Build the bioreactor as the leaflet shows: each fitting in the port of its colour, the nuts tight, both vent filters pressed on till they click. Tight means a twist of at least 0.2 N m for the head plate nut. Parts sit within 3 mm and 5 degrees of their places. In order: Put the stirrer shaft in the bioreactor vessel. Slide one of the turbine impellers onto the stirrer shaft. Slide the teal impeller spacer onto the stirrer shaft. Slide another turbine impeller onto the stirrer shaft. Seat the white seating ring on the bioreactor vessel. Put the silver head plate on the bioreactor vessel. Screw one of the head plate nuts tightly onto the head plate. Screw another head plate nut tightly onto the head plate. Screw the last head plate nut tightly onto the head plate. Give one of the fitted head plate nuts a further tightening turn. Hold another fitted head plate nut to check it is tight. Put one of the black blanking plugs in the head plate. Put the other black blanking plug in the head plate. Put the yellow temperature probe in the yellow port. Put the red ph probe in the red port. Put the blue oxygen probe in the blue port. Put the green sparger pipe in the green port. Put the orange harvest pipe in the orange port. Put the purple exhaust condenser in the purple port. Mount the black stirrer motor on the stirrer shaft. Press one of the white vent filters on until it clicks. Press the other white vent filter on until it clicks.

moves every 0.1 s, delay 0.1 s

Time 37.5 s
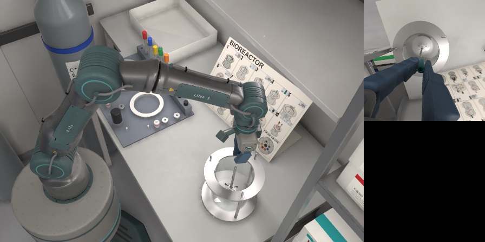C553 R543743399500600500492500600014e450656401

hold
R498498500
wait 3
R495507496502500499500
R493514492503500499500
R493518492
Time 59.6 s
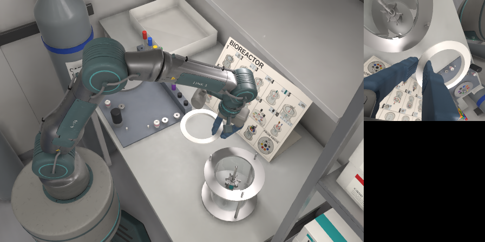C553 R530751425480598509410478539015e453658408

R539493442500502499500
R535498444
R530501448
R521503461499501500500
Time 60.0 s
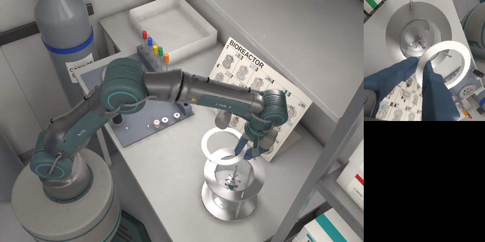C553 R546748402481598510411478541015e465666399

R514502474
R506500487
hold
hold
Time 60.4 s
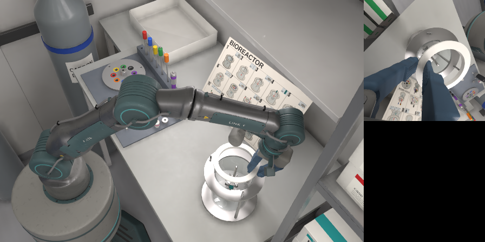C553 R553749390481598510412479542015e471672394

hold
hold
R499509500
R499520500501500501500
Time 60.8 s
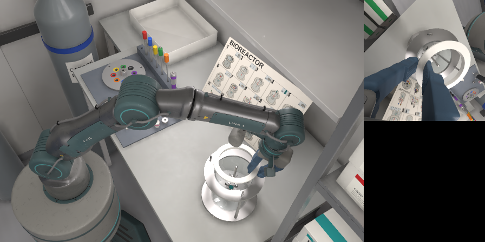C553 R553749389481598509412479542015e471672394

R499528500
R499528499
R498522499501500500500
R498515500
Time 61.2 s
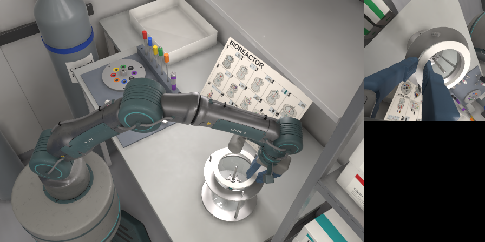C553 R553759389480597510412478542015e473675394

R498507500
hold
hold
R498500500500500500523
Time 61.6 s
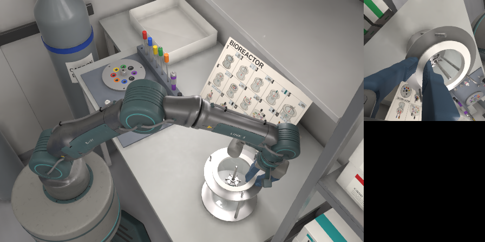C553 R553763389480597511412478542015e474676393

hold
hold
hold
hold
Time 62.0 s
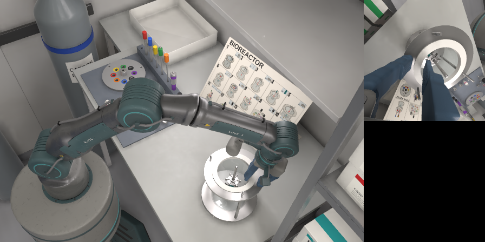C553 R552762390481598510412478542032e473675394

hold
hold
hold
hold
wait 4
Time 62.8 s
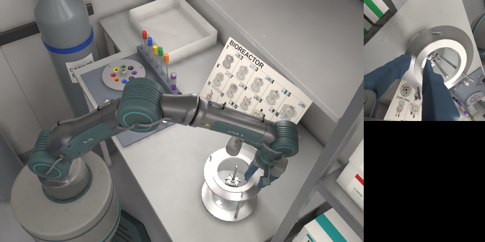C553 R552762390481598510412479542032e474675394

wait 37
R501501498
R500491499
R495481505
R485470517
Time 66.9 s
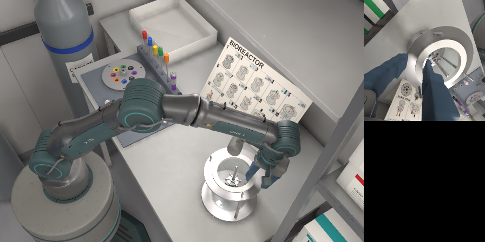C553 R553760390480598510412478542039e474675394

R474468532500500499500
R467475546499501499500
R463484554499502499500
R461490557499502498500
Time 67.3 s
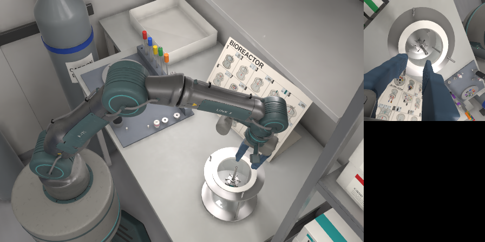C553 R543750404482598510412479543039e464666399

R460494556500502498500
R459496556500502498500
R458499556500502499500
R458502557499502498500
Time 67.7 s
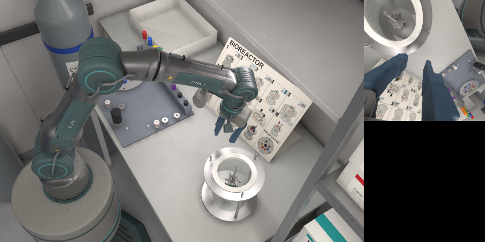C553 R528748427485598509413483546039e449656408

R458506556499502498500
R457509555500502498500
R457512553500502499500
R456514552500502499500
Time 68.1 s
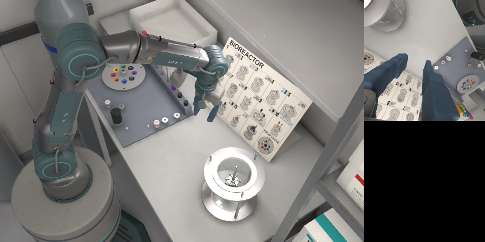C553 R511751450488599507414486548039e437650415

R456517552500502498500
R456520551500502498500
R456522550500502498500
R457523549500502498500
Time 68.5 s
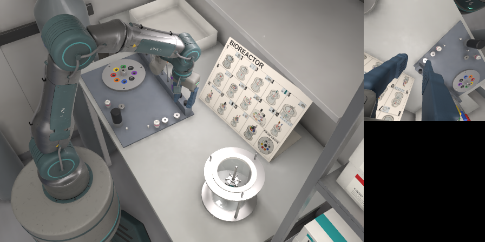C553 R494759471491599506415489551039e430649421

R456523549500502498500
R456523550500502499500
R456522550499503499500
R456522550499503498500
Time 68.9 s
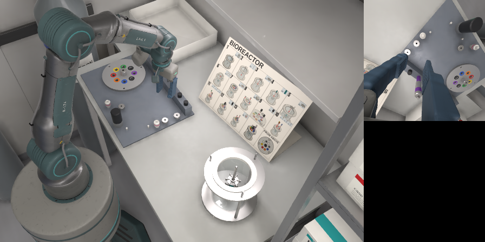C553 R477768491494600504416493554039e427650430

R456521551500502498500
R456520551500502498500
R457520551500502499500
R457519552500502499500
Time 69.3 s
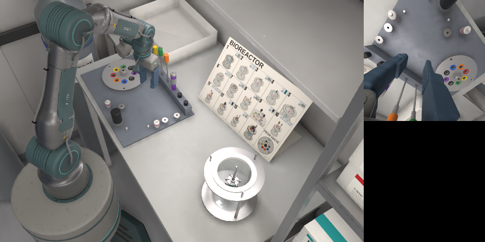C553 R459777511497600502418497557039e424654443

R457520552500502499500
R457519552500502498500
R459518549
R461516546500501499500
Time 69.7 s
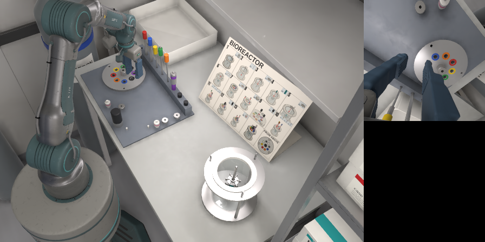C553 R442785532500600500419500559039e419661458

R468514538
R478510528501501500500
R488505515
hold
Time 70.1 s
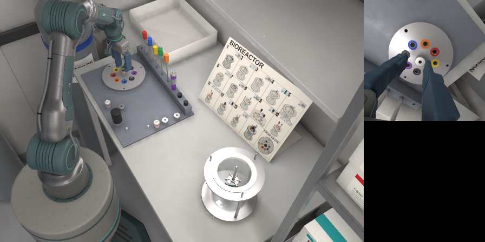C553 R431791546501600499420501560039e414670470

hold
hold
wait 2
R501498499
R502498499
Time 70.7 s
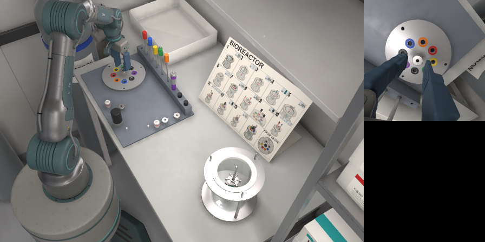C553 R430791547500600500420500560039e413671471

hold
hold
hold
R500505498
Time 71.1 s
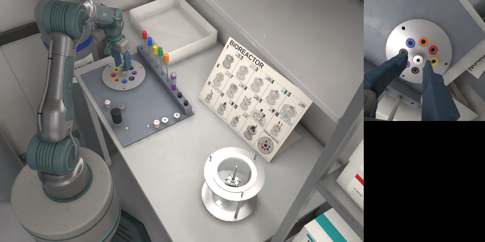C553 R431791547500600500420500560039e413671471

R500511498
R500518498
R500520498
R500517498
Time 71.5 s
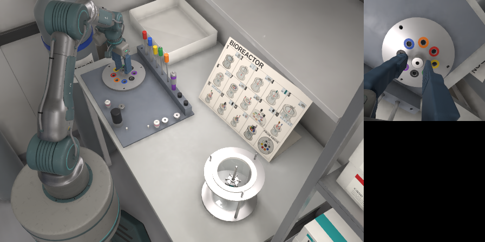C553 R430796547500600500420500560039e414672473

R500512498
R500505499
hold
hold
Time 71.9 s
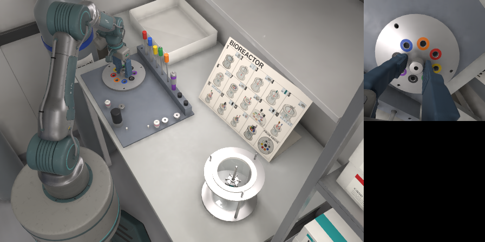C553 R430801547500600500420500560039e414675475

hold
R500498498500500500479
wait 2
R500499500
hold
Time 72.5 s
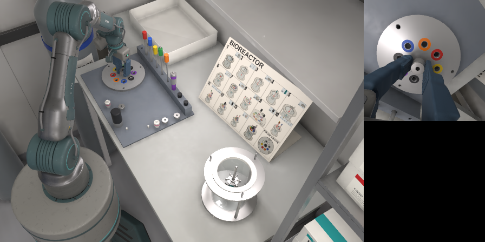C553 R431801546500600500420500560027e414675475

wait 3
R501492499
R502484496
R508476487
R514471476
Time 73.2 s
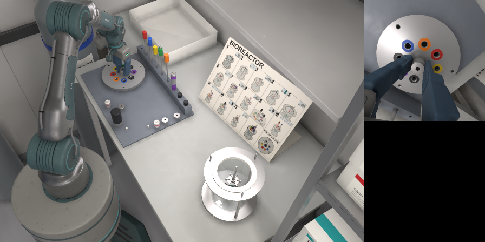C553 R431798546500600500420500560027e414674474

R521467465
R524468458500499500500
R527471454
R528475452
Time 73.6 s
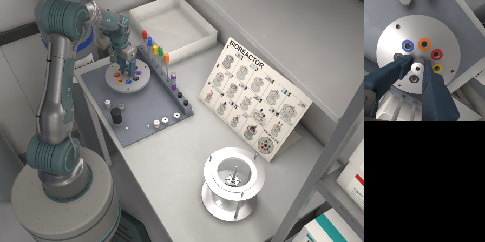C553 R439788532500600501419499559027e416664462

R529476452
R529477452
R529477451499499499500
R529478451
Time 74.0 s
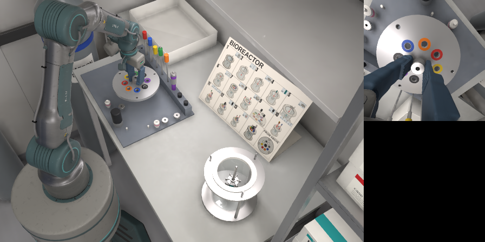C553 R450780513500600501419499559027e419655447

R529479452499499500500
R529479452
R530478452
R531477452499499499500
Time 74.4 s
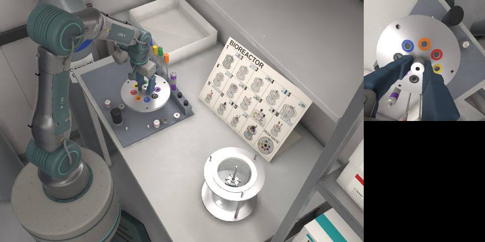C553 R462773493499600501419498558027e420649433

R531477453
R531477455
R532477455
R533476456499499499500
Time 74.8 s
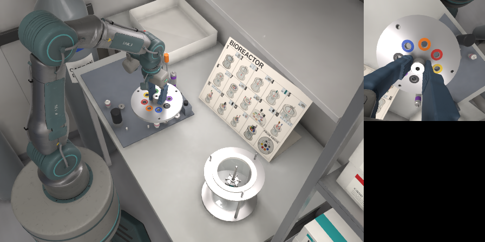C553 R474765475499600501418498557027e418646421

R534475457
R535473459
R537472460
R538472462
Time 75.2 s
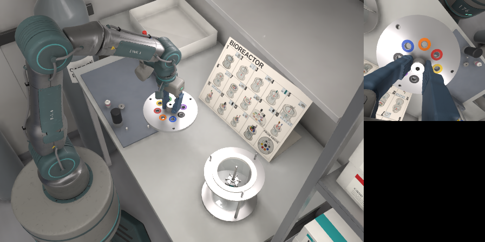C553 R488756458499600501417498556027e418645414

R539474462499499499500
R538477461
R538481458
R538484457499499498500
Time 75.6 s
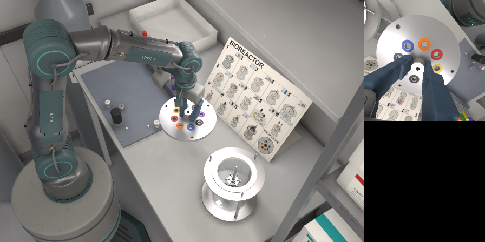C553 R503748442499600501417498556027e421645411

R538487456
R537489455
R536491454499500499500
R535493453
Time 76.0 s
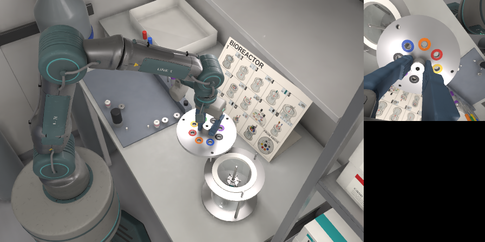C553 R518744424499600501416499555027e429647408

R534494454499499499500
R533496455
R529496460
R524497467
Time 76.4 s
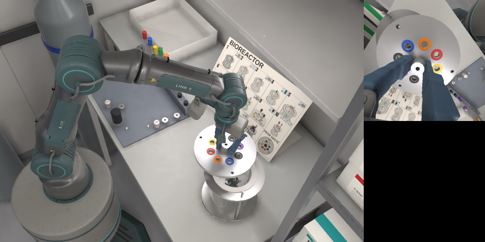C553 R531744406499600501416499554027e439650404

R516496477
R510496485
R504496492
hold
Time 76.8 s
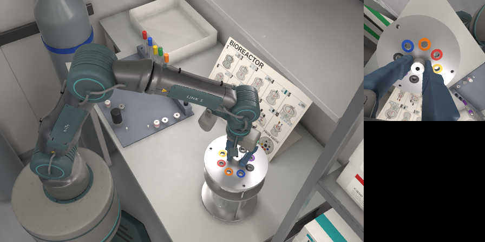C553 R538744397499600500416499554027e446653400

hold
hold
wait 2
R498495501
hold
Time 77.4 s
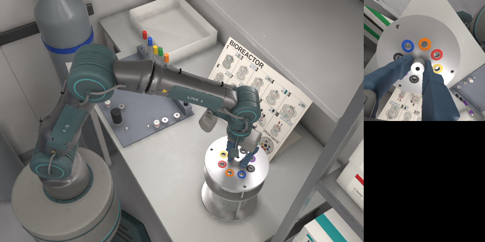C553 R538744397500600500416500554027e446654400

hold
hold
R498502499
R499508498500500499500
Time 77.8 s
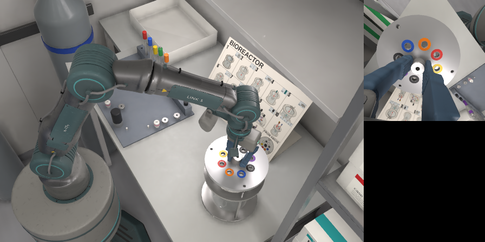C553 R538744397500600500416500554027e446654400

R498509499
R499505499
R498503500
R498503500
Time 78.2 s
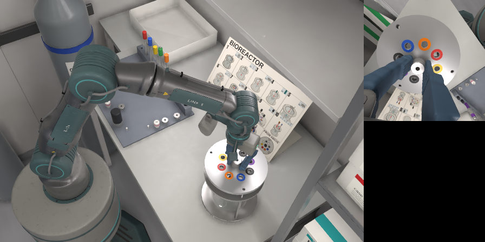C553 R538749397500600500416500554027e447654400

R498503500
R499502500
hold
hold
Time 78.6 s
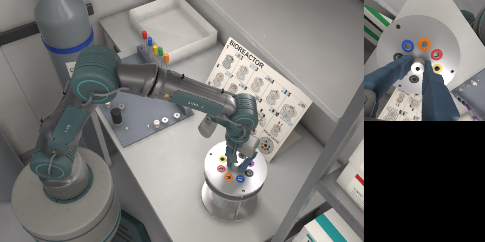C553 R538752397500600500416500554027e448655400

hold
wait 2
R498501499
R498506500
R498509500
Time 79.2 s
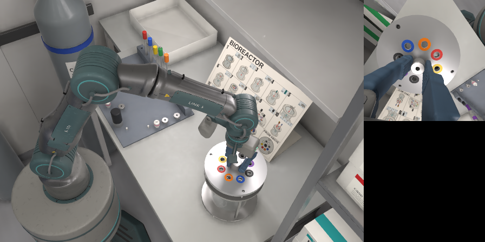C553 R538752397500600500416500554027e448655400

R498508500
R498506499
R498503499
R499499500
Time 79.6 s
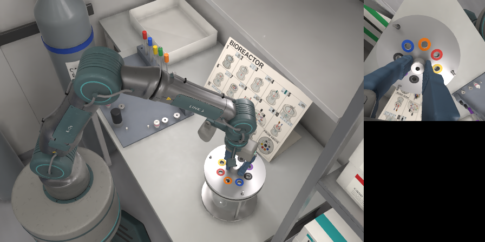C553 R538757397500600500416500554027e450656400

hold
R498498500
hold
hold
R499496500
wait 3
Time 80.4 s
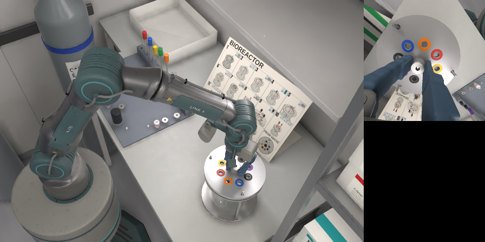C553 R538758397500600500416500554027e450656400

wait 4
R498498500500500500510
R498498500500500500508
hold
hold
R499498499
R498491499
